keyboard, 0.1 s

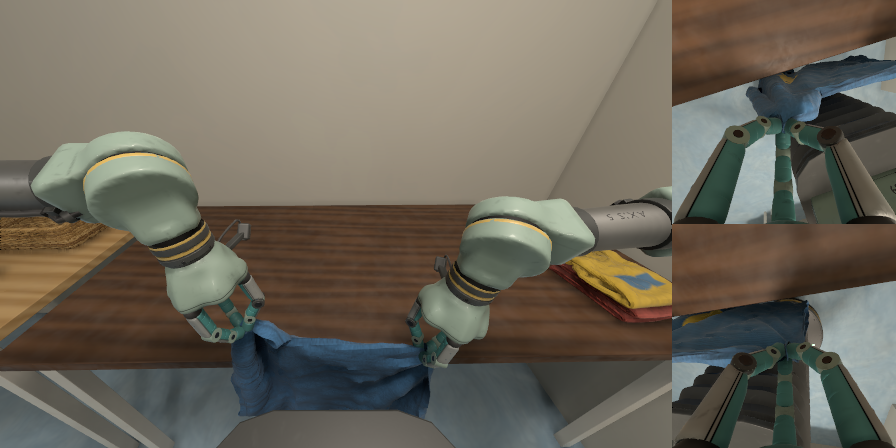R 150 383 211, -18 98 1, 76 14 -63, 1, tips 0 -6 148, 7 6 148, -8 6 149. L -147 317 209, 17 98 1, 95 -17 27, 1, tips 0 8 147, 9 -5 146, -5 -5 148. Base. Head 0 32. Camera 1305, 0 53 85, 100 0 0

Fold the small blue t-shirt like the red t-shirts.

R> z51 L> f1 z45
